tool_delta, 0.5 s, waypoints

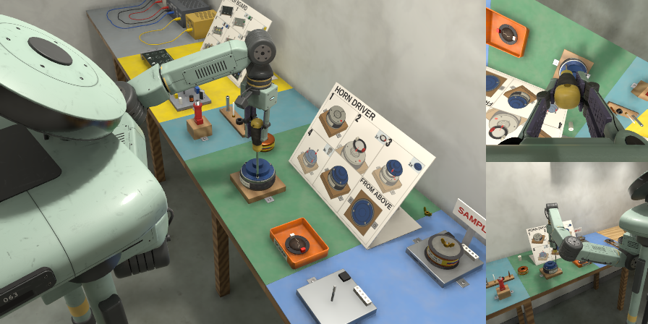R 41 692 1012, 0 100 0, -77 0 63, 31. Base. Camera 924, 0 62 79, 100 0 0

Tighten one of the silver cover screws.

R501498495500500412470 B500500500
